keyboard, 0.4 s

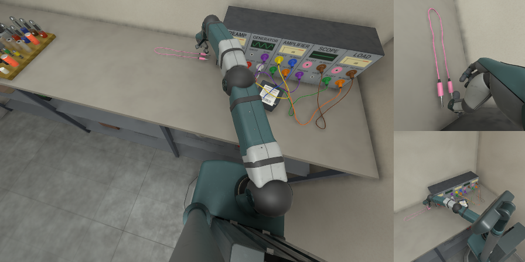R 39 603 801, 21 97 12, -49 0 87, 16, tips 17 25 106, 17 69 108, 6 43 74. Base. Camera 1518, 0 91 41, 100 0 0

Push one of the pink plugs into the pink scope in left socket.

> f7 s1
